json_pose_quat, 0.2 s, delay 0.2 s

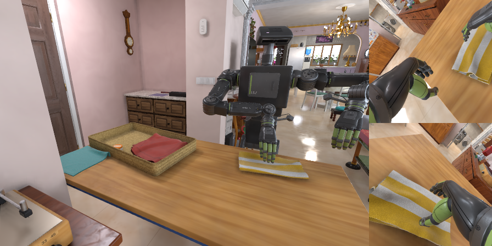R 387 92 867, 0 3 -100, 99 17 1, 86, tips 15 -4 124, 21 98 126, 4 97 125, -13 98 121, -27 95 107. L 383 335 977, -3 1 -100, -93 38 4, 40, tips 15 -19 124, 21 -75 125, 4 -74 125, -12 -75 121, -27 -77 109. Base. Camera 1286 94 1295, -84 -44 -31, -46 89 -1
{"right": {"position": [0.387, 0.092, 0.867], "rotation": [0.010, -0.644, -0.765, -0.013], "gripper": 0.086, "thumb": [0.015, -0.004, 0.124], "index": [0.021, 0.098, 0.126], "middle": [0.004, 0.097, 0.125], "ring": [-0.013, 0.098, 0.121], "little": [-0.027, 0.095, 0.107]}, "left": {"position": [0.383, 0.335, 0.977], "rotation": [0.011, 0.559, -0.829, -0.015], "gripper": 0.040, "thumb": [0.015, -0.019, 0.124], "index": [0.021, -0.075, 0.125], "middle": [0.004, -0.074, 0.125], "ring": [-0.012, -0.075, 0.121], "little": [-0.027, -0.077, 0.109]}, "base": [0.000, 0.000, 0.000]}

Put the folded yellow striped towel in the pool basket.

{"right": {"position": [0.387, 0.098, 0.850], "rotation": [0.007, -0.643, -0.765, -0.017], "thumb": [0.015, -0.004, 0.125], "index": [0.021, 0.097, 0.126], "middle": [0.004, 0.098, 0.126], "ring": [-0.013, 0.097, 0.121], "little": [-0.028, 0.098, 0.105]}, "left": {"position": [0.387, 0.348, 0.987], "rotation": [0.002, 0.544, -0.839, -0.003], "gripper": 0.041}}
